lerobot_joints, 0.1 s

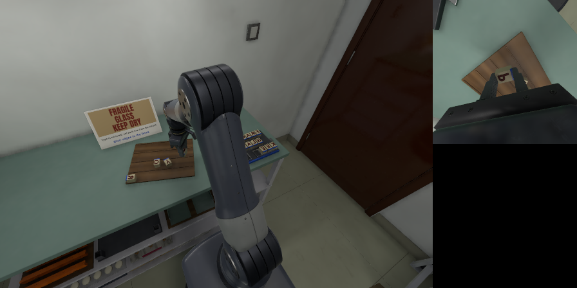R joints -3 37 84 1 59 -49, 531 27 942, 1 1 -100, -78 63 0, 34. Torso joints 496. Base. Head -26 47. Camera 13 118 1522, 61 -31 -73, -45 -90 0
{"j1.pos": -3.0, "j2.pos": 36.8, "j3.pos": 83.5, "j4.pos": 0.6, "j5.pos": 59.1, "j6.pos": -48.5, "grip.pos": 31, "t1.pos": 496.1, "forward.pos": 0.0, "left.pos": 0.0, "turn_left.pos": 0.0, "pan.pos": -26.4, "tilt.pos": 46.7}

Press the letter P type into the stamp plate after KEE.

{"j1.pos": 3.3, "j2.pos": 34.5, "j3.pos": 86.9, "j4.pos": 0.1, "j5.pos": 58.4, "j6.pos": -61.3, "grip.pos": 22, "t1.pos": 496.1, "forward.pos": 0.0, "left.pos": 0.0, "turn_left.pos": 0.0, "pan.pos": -26.3, "tilt.pos": 46.7}
